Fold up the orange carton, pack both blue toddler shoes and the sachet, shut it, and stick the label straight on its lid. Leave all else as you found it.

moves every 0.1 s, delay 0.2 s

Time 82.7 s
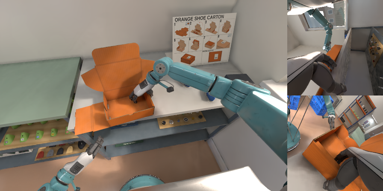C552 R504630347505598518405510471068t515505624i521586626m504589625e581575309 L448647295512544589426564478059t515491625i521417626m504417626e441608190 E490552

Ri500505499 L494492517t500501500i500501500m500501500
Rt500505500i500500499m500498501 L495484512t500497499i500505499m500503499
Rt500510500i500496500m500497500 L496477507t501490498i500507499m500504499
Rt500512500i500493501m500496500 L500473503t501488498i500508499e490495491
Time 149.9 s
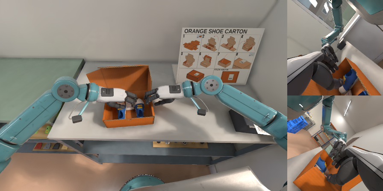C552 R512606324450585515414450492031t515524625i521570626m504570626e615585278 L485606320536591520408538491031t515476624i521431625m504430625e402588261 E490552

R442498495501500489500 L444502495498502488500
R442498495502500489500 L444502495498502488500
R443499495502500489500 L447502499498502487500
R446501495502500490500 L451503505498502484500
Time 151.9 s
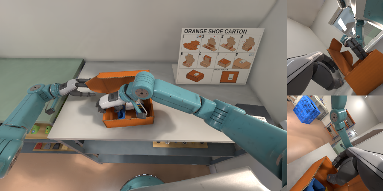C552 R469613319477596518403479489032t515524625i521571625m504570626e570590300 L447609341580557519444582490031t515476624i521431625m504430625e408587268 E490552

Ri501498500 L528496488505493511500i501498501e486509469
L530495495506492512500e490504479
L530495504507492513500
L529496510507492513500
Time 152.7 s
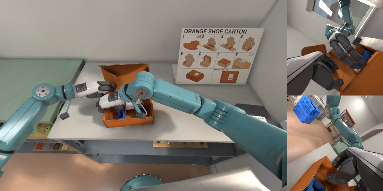C552 R469613319478596518403479489032t515524625i521571625m504570626e570590300 L466607340552574542422561489030t515476624i521430626m504432624e400592252 E490552

L492500494498502496500m499496502
L483501484495505491500
L476504483493507488500
R503515500 L472505487493508486500
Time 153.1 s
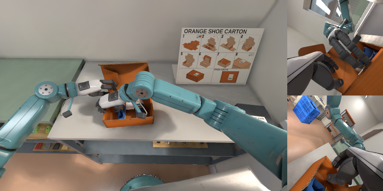C552 R469613319477596519403479490032t515524625i521571626m504570626e570590300 L466606340552574542422562489032t515476624i522430626m504428626e400592254 E490552

R502507500500500497500i501497500 L471505493494507488500m500501500
R502498499500500499500 L472504498495506491500
R505487498 L481502500m500502499
R508477497500500500500 L492500499499501498500
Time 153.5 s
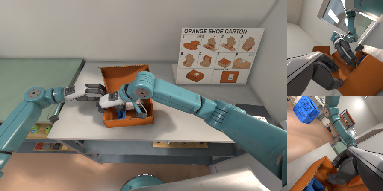C552 R469613319478596518403479490032t515524625i522570626m504570626e571590300 L456608334568567530432573490032t515476624i522430626m504428626e400593251 E490552

R507481498i499501500 L499500499
Ri499502500
R500499500
hold
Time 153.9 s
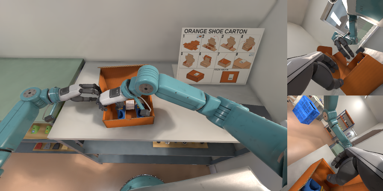C552 R472606318477596519403479490030t515524625i522568626m504570626e572588301 L452608334571565527435575491032t515476624i522430626m504430625e400593252 E490552

hold
hold
hold
R500500499
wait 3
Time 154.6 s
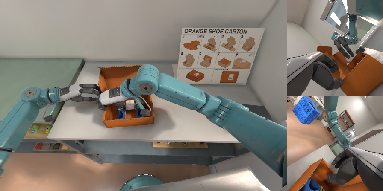C552 R472606318478596518403479490031t515524625i522570626m504570626e572588302 L453608334571565527435575491031t515476624i522430626m504430625e400592252 E490552

R516501502498500503500t500496500i500504500m500504500 L495494500496501507500t500505500i500495500m500495500
R534501504497499506500t500490500i500510500m500509500 L490488500493502514500t500511500i500490500m500490500
R549502505496499508500t500485500i500515500m500514500 L488483501492502517500t500516500i500485500m501485500e479472510
R554502505495499510500t500485500i500515500m500515500 L489484501491502517500t500515500i500486500m501486500
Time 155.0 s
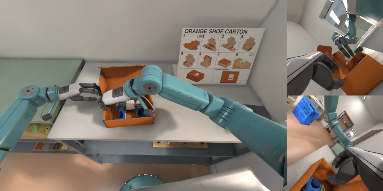C552 R476606318475595517403477490035t515522625i522572626m504572626e575588301 L451607334567570524430570489036t515478624i522427626m504427625e400591252 E490552

R556502506495499510500m500510499 L490484503491502517500
R557502506495499510500 L492484506491503517500m500496500
R556503505495499510500 L494484510491503517500
R555505505495499509500 L496483514491502517500
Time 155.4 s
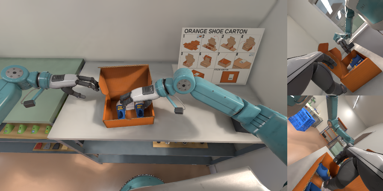C552 R498606320462592510408463490066t515506625i522588626m504588625e598587292 L446600334548587513414549484067t515494624i522412626m504412626e392580257 E490552

R551509505496499506500 L499483518491502517500
R545514505498499503500 L500484520491502517500
R528518503 L501484522491502517500
R511520501 L502483522491502517500
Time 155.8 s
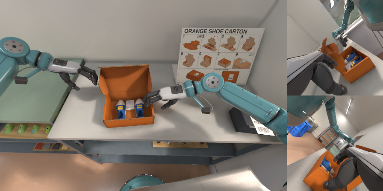C552 R520609322452587505413452492068t515505625i522588626m504588625e616583279 L444594340525597499405524482069t515495624i522411626m504412626e395569270 E490552

R502517500 L504483523491503517500
R500514500 L509484522492503516500
R500511500500500499500 L525485518494501514500
R501510500500500497500 L540488514496500511500
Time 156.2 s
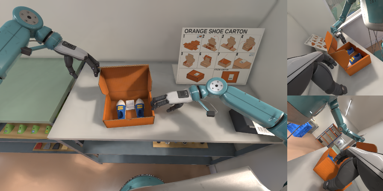C552 R525616323451587504413452492068t515505625i522588626m504588625e618583275 L444587349501599485401498484069t515495624i522411626m504412626e407555286 E490552

R502511500500500496500 L550492510
R501514500500500495500i499498500m500498501 L554496506
Rm500496501 L554498504502500500500
R500512499i500494500m500494501 L553498504503499499500e524497505
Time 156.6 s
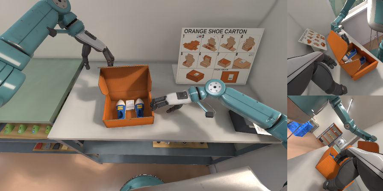C552 R525618323452588505412453491073t515505625i521593625m504593625e617584275 L460582354488597480402485485069t515495624i522411626m504412626e426545296 E490552

Ri500492500m500492501 L545498504503499499500
Rm500491501 L534498503502499499500
Ri500491501m500490501 L519499502
Ri500490501m500489501
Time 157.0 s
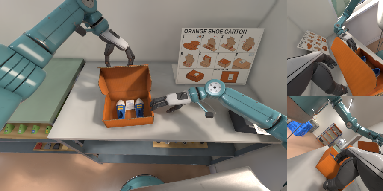C552 R525619323452588505412453491073t515505625i521593624m504594625e617584275 L481582355489598483402486484069t515495624i522411626m504412626e437544298 E490552

Ri500489501
Ri500489501m500488501
Ri500489501m500488501
Ri500489501m500487501
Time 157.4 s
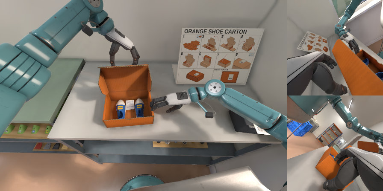C552 R525618323452587505413452491072t515505625i521592625m504593625e618584275 L484581356489598484402487483069t515495624i522411626m504412626e440543298 E490552

Ri500488501
Rm501486500 L500501502
hold
Ri500489501
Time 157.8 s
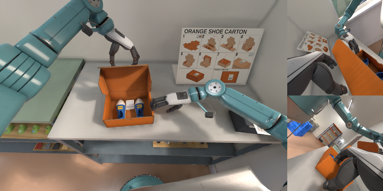C552 R525618323452587505413452491071t515505625i521590625m504591626e618585275 L484581356490598484402487483069t515495624i522411626m504412626e440543298 E490552

Ri500489501m501486500
Rm501486499
Ri501489500
Ri501489500 L501499498500502502500
L502498492499507505500
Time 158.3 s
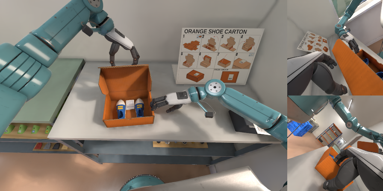C552 R525618323451587505413452491069t515505625i521589626m504590626e618585275 L484581356490598484402487483069t515495624i522411626m504412626e440543298 E490552

L504496487498505509500e501491501
L507496486497497512500e498490500
L508497486497490514500
Ri500490500 L509497486496487513500i500500499
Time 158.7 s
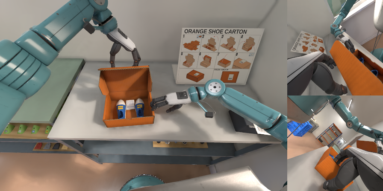C552 R525618323451587505413452491068t515505625i521588625m504589625e618584275 L485580352480596483403477488069t515495624i521411626m504412626e441541298 E490552

L509498487495485511500
Rm500487499 L509499488495484510500i500499499
L508500488495484508500e503494501
Ri500491501 L508500489495483505500e498493500
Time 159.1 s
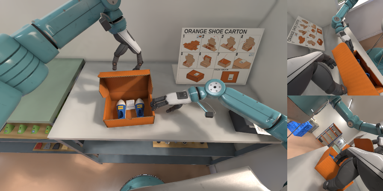C552 R525618323452587505413452491068t515505625i521588625m504588625e618584275 L488578345467590472413460472068t515495624i521412625m504412626e441539298 E490552

L507502489496482501500e490498500
Ri500492501m501488499 L506504488497482498500i501499501
L504505487499481497500
L505505487500481496500
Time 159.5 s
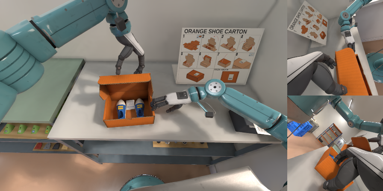C552 R525618323452587505413452491068t515505625i521588626m504588625e618584275 L491578339471586459425453454069t515495624i520411625m504412626e440537298 E490552

L505506487501481495500
L506507487501482495500
Rm500488499 L505507487502482495500
Ri500492500m500489499 L506507487503482494500
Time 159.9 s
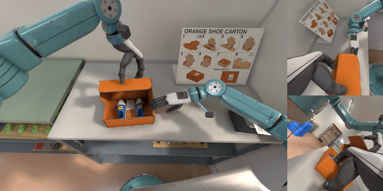C552 R525618323452587505413452491068t515505625i521588626m504588625e618584275 L494580333488588454438457434069t515495624i521410626m504412626e430541297 E490552

L505508488505483494500i501501500
L504510488508485494500
L503512488511487494500
L503513488512488494500
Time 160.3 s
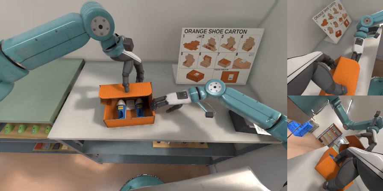C552 R525618323452587505413452491068t515505625i521588625m504588625e618584275 L496583328507591460454467418069t515496624i521411626m504412626e420545294 E490552

Rm501489499 L502514489513490494500
L501515492515493495500
L501516494516497496500
L500518496518499497500
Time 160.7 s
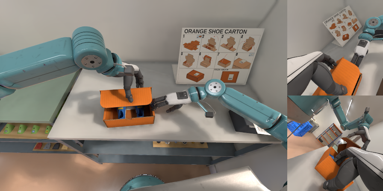C552 R525618323452587505413452491068t515505625i521588625m504588625e618584275 L498588324519596477465485408070t515496624i522411626m504412626e411549289 E490552

Ri500493501 L500519498519500497500
L499519499519501497500t500498501
L498519500518503498500
L497519501516507501500
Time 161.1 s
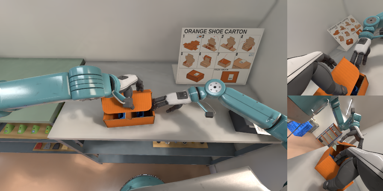C552 R525618323452587505413452491068t515505625i521588625m504588625e618584275 L498594323524597502467510406070t515496624i522411626m504412626e406558285 E490552

L496520502516510502500t500497500i499500500
L496522501516511503500
L496522498512509504500
L497520495504506505500t497500500
